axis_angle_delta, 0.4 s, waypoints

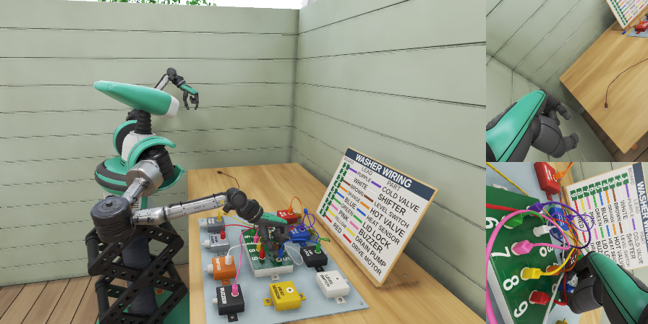R 306 -613 64, 4 -47 -88, 100 8 0, 0, tips 13 36 124, 20 58 126, 7 45 63, -10 43 56, -22 42 51. L 423 387 379, 0 -1 -100, -85 52 0, 16, tips 15 -25 124, 16 -68 125, 7 -43 74, -10 -40 65, -21 -39 60. Base. Camera -155 -1183 594, 48 82 -32, 86 -51 0

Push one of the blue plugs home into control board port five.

right position: -0.2 0.0 -0.6; rotation: 0.23 0.93 -0.29 0.3; gripper: 0.0; thumb: 0.5 1.7 -0.6; index: 0.0 -1.9 -0.8; middle: 0.0 0.0 0.1; ring: 0.0 0.0 0.0; little: 0.0 0.0 0.0
left position: 0.0 0.0 0.0; gripper: 1.5; thumb: 0.0 -0.1 0.0; index: 0.0 0.0 0.0; middle: 0.0 0.0 0.0; ring: 0.0 0.0 0.0; little: 0.0 0.0 0.0
base: 0.0 0.0 0.0
